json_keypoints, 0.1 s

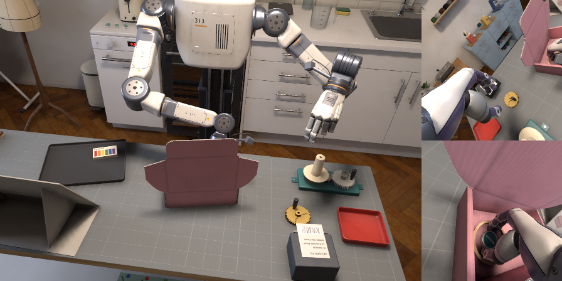R 513 64 879, 0 0 -100, 95 -31 0, 39, tips 14 18 124, 24 71 126, 6 73 125, -10 43 56, -22 42 51. L 501 361 1132, 8 -4 -100, -90 42 -9, 35, tips 16 -22 124, 24 -72 125, 7 -72 125, -10 -40 66, -22 -39 59. Base. Camera 1390 142 1802, -77 -8 -63, -13 99 2
{"right": {"points": [513.4, 63.8, 999.2, 485.4, 72.6, 879.2, 541.2, 54.7, 879.2], "thumb": [14.1, 18.4, 124.2], "index": [24.0, 71.3, 125.6], "middle": [5.5, 72.7, 125.2], "ring": [-10.1, 42.6, 55.8], "little": [-21.9, 41.5, 50.8]}, "left": {"points": [491.8, 365.9, 1251.2, 476.4, 372.3, 1129.3, 525.8, 349.4, 1134.1], "thumb": [15.5, -22.3, 123.9], "index": [24.0, -71.6, 125.0], "middle": [6.9, -72.2, 124.8], "ring": [-10.1, -40.0, 65.9], "little": [-21.7, -39.1, 59.2]}, "base": [0.0, 0.0, 0.000]}

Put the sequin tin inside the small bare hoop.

{"right": {"points": [513.4, 63.9, 1008.2, 480.5, 74.2, 888.2, 546.1, 53.2, 888.2], "thumb": [15.1, 13.4, 124.2], "index": [24.0, 80.3, 125.6], "middle": [5.5, 79.7, 125.2], "ring": [-10.1, 41.6, 57.8], "little": [-21.2, 40.8, 51.4]}, "left": {"points": [491.9, 365.9, 1251.2, 476.5, 372.3, 1129.3, 525.8, 349.4, 1134.1], "thumb": [15.7, -21.9, 124.0], "index": [23.8, -71.2, 125.0], "middle": [7.2, -72.0, 124.8], "ring": [-10.2, -40.4, 65.3], "little": [-21.0, -38.9, 58.4]}, "base": [0.0, -0.1, 0.000]}
